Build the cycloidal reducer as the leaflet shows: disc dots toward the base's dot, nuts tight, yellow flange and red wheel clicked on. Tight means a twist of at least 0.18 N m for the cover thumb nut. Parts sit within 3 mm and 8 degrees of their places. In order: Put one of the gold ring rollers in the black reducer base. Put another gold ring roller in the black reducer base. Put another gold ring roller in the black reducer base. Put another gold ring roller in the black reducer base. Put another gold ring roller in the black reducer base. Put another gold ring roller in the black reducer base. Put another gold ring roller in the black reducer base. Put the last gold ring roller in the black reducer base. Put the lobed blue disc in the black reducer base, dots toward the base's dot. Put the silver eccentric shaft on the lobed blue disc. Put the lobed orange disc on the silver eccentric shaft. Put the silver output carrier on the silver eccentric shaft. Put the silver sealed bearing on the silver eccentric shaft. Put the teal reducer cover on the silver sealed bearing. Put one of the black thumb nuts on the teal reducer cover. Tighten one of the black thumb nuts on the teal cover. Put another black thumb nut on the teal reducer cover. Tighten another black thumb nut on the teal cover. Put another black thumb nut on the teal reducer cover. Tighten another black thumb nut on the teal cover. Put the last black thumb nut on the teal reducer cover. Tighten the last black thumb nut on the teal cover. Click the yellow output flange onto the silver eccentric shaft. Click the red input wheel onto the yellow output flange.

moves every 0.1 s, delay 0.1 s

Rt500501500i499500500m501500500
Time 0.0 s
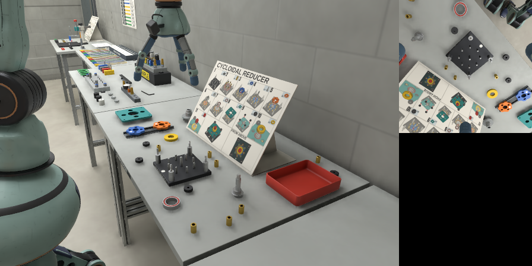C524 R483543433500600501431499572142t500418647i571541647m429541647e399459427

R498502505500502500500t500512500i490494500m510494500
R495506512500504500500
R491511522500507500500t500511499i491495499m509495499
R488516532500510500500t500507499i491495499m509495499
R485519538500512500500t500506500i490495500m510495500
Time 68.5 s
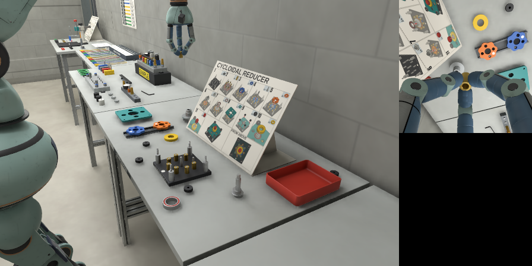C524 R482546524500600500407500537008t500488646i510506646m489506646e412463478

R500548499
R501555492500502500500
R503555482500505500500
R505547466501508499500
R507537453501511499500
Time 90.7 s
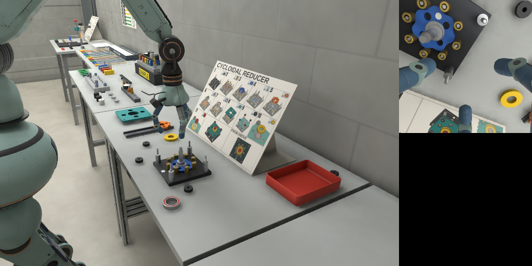C524 R479598475501600500455500589077t500453646i540523647m460523647e425468462

R485513557501513500500
R485513557501513500500
R485513557501514500500
R485512556501514500500
R485513557501513500500
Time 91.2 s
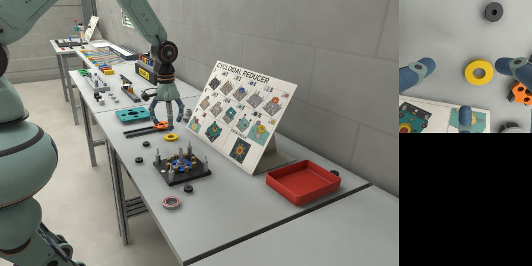C524 R470605506500600500479501598078t500453646i540523647m460523646e424473479

R485513555501513500500
R486512551501512500500
R488512545501510500500
R491512533501508500500
R495510520501505500500
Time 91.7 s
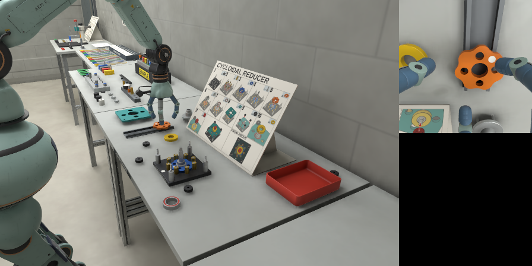C524 R462611533500600499501501600078t500453646i540523647m460523646e420482496

R498506509
hold
hold
hold
R500500500
R500501500
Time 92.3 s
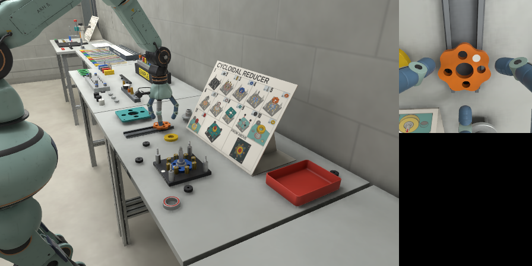C524 R461614537500600500504500600078t500453646i540523647m460523646e420485499

R502505500500501500500
R503509500
R503510501
R501509501
R500508500
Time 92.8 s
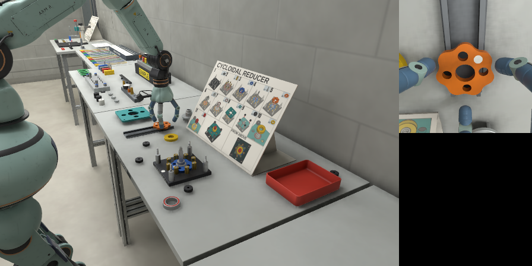C524 R462617537500600500505500600078t500453646i540523647m460523646e421488500

R500507500
R500505500
hold
hold
hold
Rt500512500i490494500m510494500
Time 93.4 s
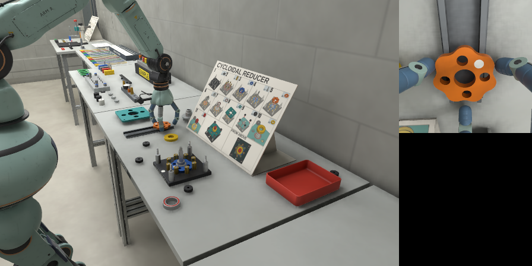C524 R462620537500600500505500600078t500453646i540523647m460523646e422490500

hold
Rt500512500i489494500m511494500
Rt500498500i502500500m510495500
Rt500505499i494493498m504498499
Rt500510497i487488496m508495497
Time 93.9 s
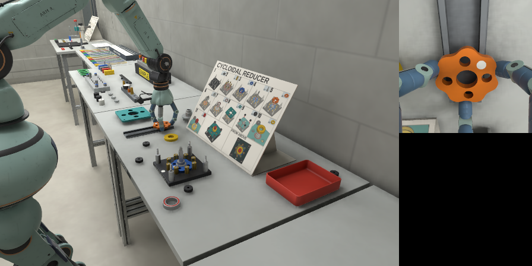C524 R462620537500600500505500600063t500458647i537524648m472516647e422490500

Rt500516496i481487494m511494495
Ri483487495
R501496497i485485495m508496497
R502489493500499501500
R504483484501496501500
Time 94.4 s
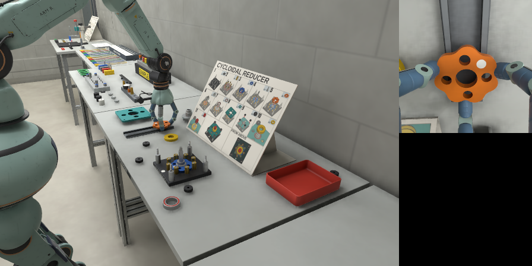C524 R463619536500600500505500600057t500460646i534524647m476514645e422489500

R508480470502493501500
R512481458503490502500
R514483450503489502500i486484494
R515485446503488502500
R515485446504488501500i486483495
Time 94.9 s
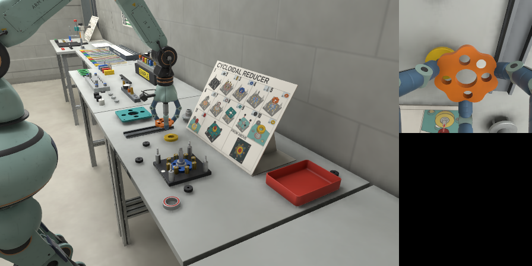C524 R469609516497600505488495599057t500460646i534523646m476514645e424479487

R516485445504488501500
R515486446503488501500
R515486446503487501500
R515485446504488501500i486483495m506497498
R514485446504488501500
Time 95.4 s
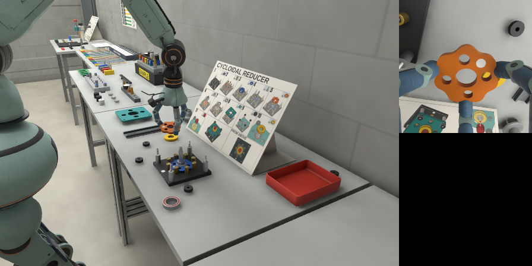C524 R477601490494599512468487594057t500460647i535523646m476514644e428472468

R514486446504488501500
R514490450504488500500
R513498455503489500500
R510507466502492500500
R505514481501496500500
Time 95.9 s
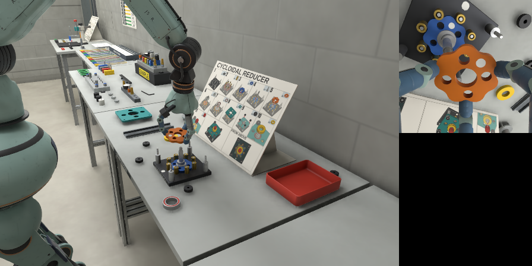C524 R485596460489598519447478582057t500460647i535522646m476514644e431472451

R502513494
R500507499i486482494m505497498
hold
hold
hold
R502507500500499499500
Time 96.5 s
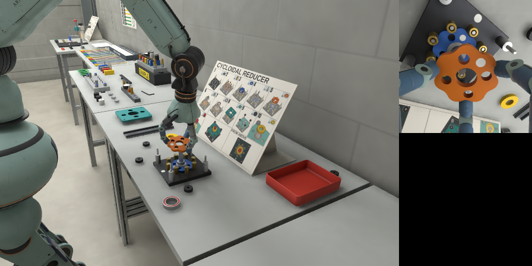C524 R486600457489598519446478581057t500459647i536522646m477514644e435476448

R503515501500498498500t500515496i485483495m504497499
R502520501
R500521500
R499518500
R500513500
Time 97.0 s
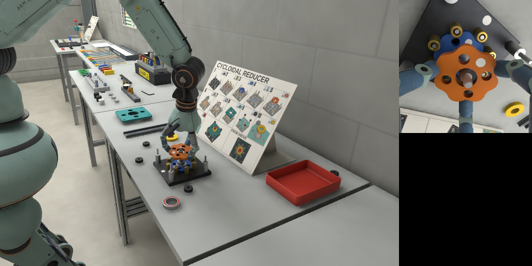C524 R487608457490598519444479580057t500459646i536522646m477514645e438480448

R500510500
R500509500
R500506500m503497499
R500502501
hold
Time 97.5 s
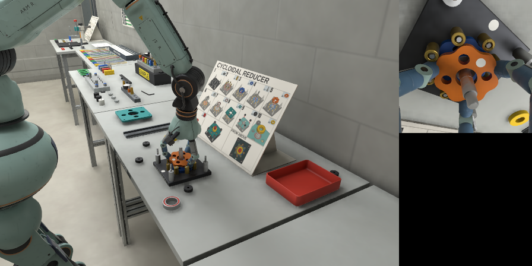C524 R487613457490598519444479580057t500460646i536522646m477514645e440484448

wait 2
Ri485485495m503498499
Rt500507499i493492499m501499500
R500500501t500499500i500500501m499500500
R500494501t500498500i502501500m498501500
R499487501498500498500t500496500i504502500m496502500
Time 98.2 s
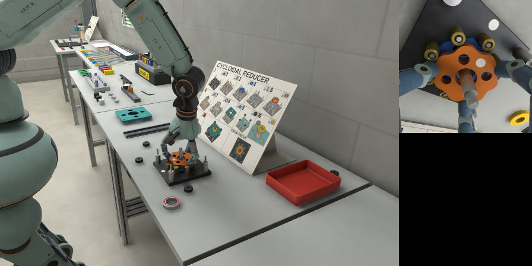C524 R487613457490598519444479580059t500458647i536522647m476514645e440484448

R499482501492500496500t500494500i506502500m488507501
R500480501488500494500t500496500i504501500m487508501
R500484502488500494500t500499500i500499500
R500490502491500496500m494504501
R500495501495500498500
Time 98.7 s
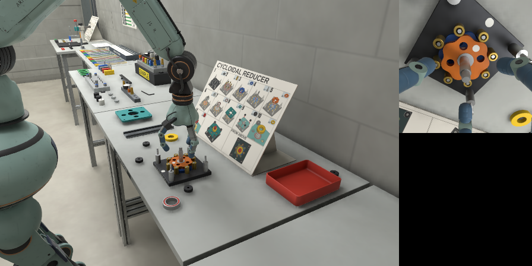C524 R487605458498600505443495582076t500453647i541524647m463521646e434475453

hold
hold
hold
R500495507500499500500t500512500i490494500m510494500
R500490517500497500500
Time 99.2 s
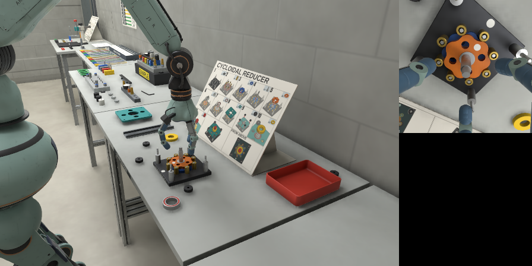C524 R487604458500600500443500582076t500454647i540523647m461523647e433474455

R501489532500496500500t500512500i490494500m511494500
R501489545500495500500t500502499i498498499m503499499
R501490554500493500500t500506499i492495498m508496498
R502490558500493500500t500501500i498499500m502499500
R501491559500493500500t500506499i493496498m507495498
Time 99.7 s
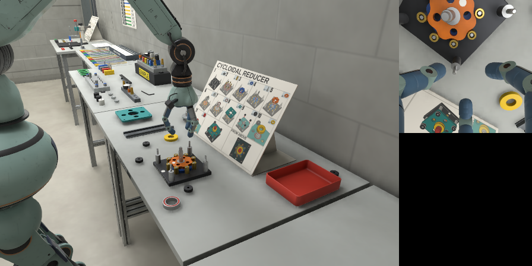C524 R487598477500600500436500577051t500466646i529517646m472517646e429472464

R501491559501493500500t500503501i498499501m501499501
R501490560501493500500t500504499i495497499m504497499
R501490560501493500500t500500501i501500501m499501501
R501491559501493500500
R502491559500493500500i502501501
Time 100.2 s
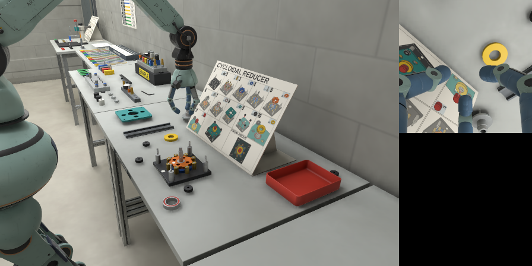C524 R487592510500600500426500568039t500472646i523513646m477513646e426476480

R502491559500493500500
R501491559501493500500
R501492559501493500500
R501496556501493500500
R501510547501494500500
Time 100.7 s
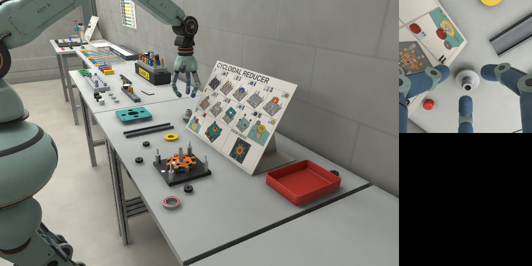C524 R487587542500600499418500557042t500470647i525514647m475514646e425487495

R501525535501496500500
R501535519
R500537506501499499500
R500531500
R500522499
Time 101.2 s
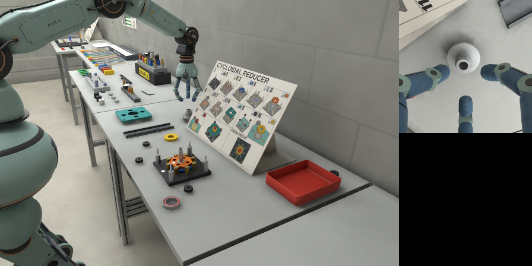C524 R486600558500600500414500551042t500470647i525514647m475514646e427505505

R500513500
R501504500500500500500
hold
hold
R501504500
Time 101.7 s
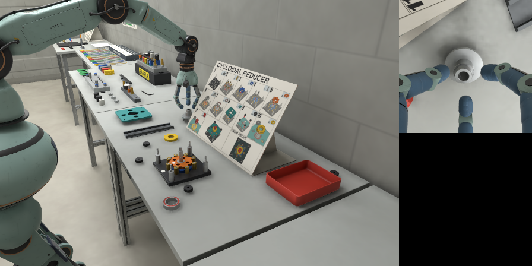C524 R487606558500600500414500551042t500470647i525514647m475514646e428508505

R502508501
R502512501
R501515501
R500516500
R500515500
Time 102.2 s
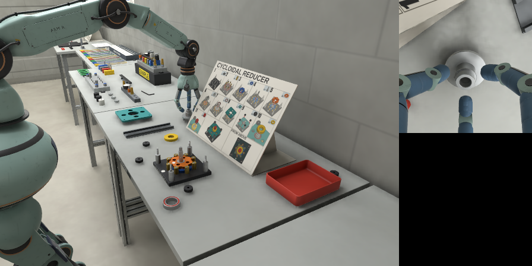C524 R487611559500600500414500551042t500470647i525514647m475514646e429512506

R500509500
hold
hold
Rt500506500i496498500m504498500
hold
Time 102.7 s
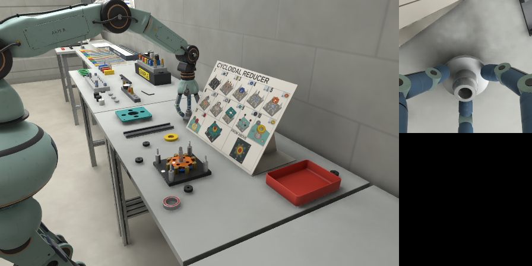C524 R487615559500600500414500551042t500471647i525514647m475514646e430515506

Rt500506500i495498500m504498500
Rt500506500i495498500m504497500
Rt500506500i496498500m504497500
Rt500506500i496497500
Rt500501500i496497500m500500501
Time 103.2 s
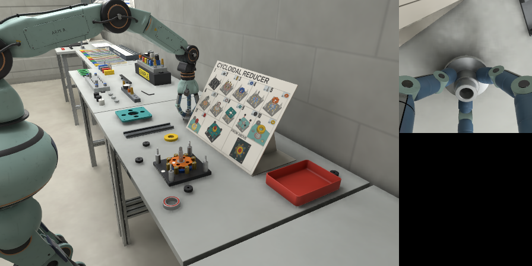C524 R487615559500600500414500551027t500480647i519511647m481511647e430515506

Rt500506497i493495497m507496497
Rt500512494i485492492m515491492
Rt500517491i480489488m522487487
R500498500m521488488
R500490500
R500480500
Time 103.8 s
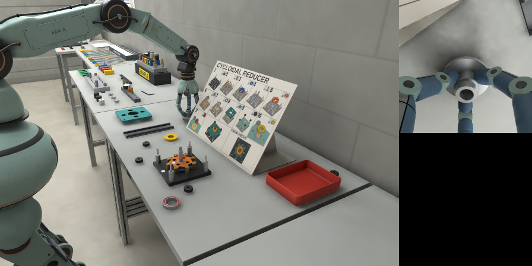C524 R487615559500600500414500551023t500482646i517510646m482511646e429515506

R500466500t500515493
R500454499
R500447494500501500500
R500449485
R499465467500503501500
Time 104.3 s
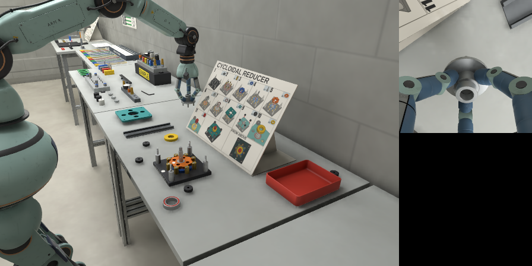C524 R487595558501600500414500552023t500482646i517510646m482511646e427501503

R498482452500504501500
R498494443499504500500
R497499441499504500500
R497502441499505501500
R497502441499505501500
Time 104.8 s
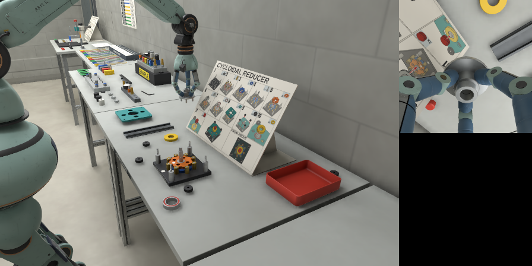C524 R487586532501600500418500557023t500482646i517510646m482511646e424481489

R498502441500504500500
R498502441500505500500
R497503441499505500500
R497503441499504500500
R498502441499504500500
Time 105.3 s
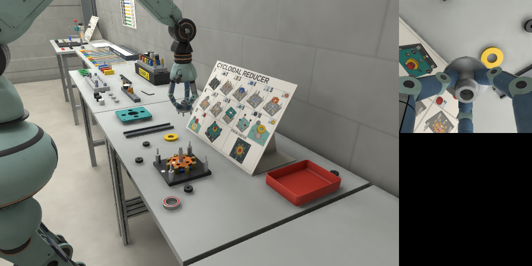C524 R486587500500600501424500565023t500482646i517510646m482511646e424470474

R498502441499505501500
R497502441499505501500
R498504443499505500500
R498509449499504500500
R498516459499503500500
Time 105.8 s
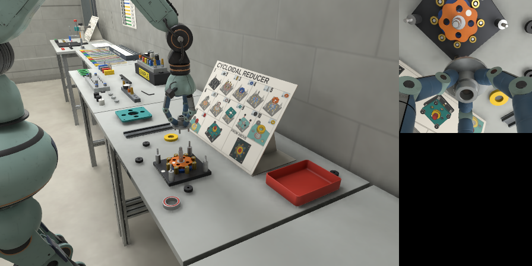C524 R486589467500600500430500571023t500482646i517510646m482511646e424466458

R499519475
R499518488500501500500
R500510497
hold
R500500500
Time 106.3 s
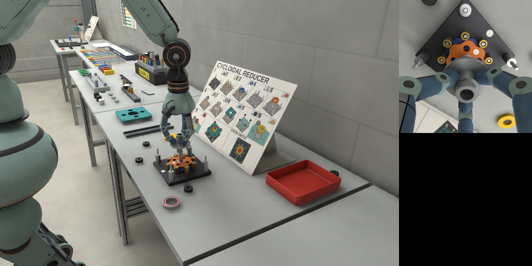C524 R485597455500600500432500573023t500482646i517510646m482511646e429469453

hold
R500501500i481490489m521488488
R500504499500501500500
R500508499
R500509499
